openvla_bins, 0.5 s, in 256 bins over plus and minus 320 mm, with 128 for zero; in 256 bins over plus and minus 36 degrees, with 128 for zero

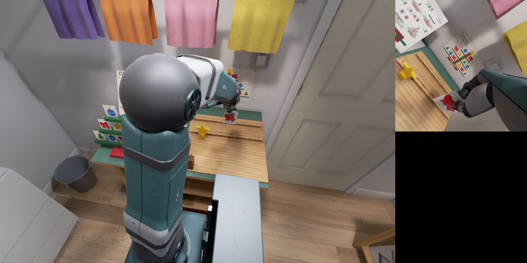R 144 -77 783, 25 64 72, 16 -76 63, 0, tips 15 40 123, 21 50 125, 4 52 125. Base. Head -80 47. Camera 1650, 0 -68 -73

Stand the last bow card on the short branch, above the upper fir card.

116 131 103 131 128 127 1 128 128 128 128 128 128 128 128 128 128 128 128 128 128
